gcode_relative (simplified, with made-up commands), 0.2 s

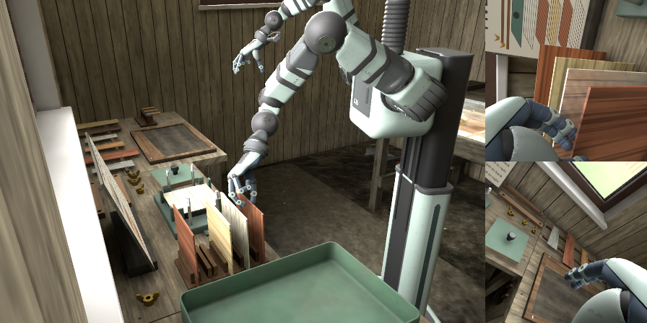R 437 -354 361, 0 0 -100, 100 0 0, 81, tips 13 -11 103, 20 89 104, 5 90 105, -9 34 56. L 507 280 158, -20 47 -86, -93 -36 2, 15, tips 13 -26 105, 20 -54 105, 6 -53 105, -9 -34 55. Base. Camera 569 1078 611, -6 -92 -40, -100 8 -3

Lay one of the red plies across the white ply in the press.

T2 G91 G1 X-0.6 Y0.4 Z-1.9 A0.0 B0.0 C0.0 S7.1
T2 M100 (thumb) 0.1 -2.2 0.1
T2 M100 (index) 0.0 2.5 0.1
T2 M100 (middle) 0.0 2.7 0.1
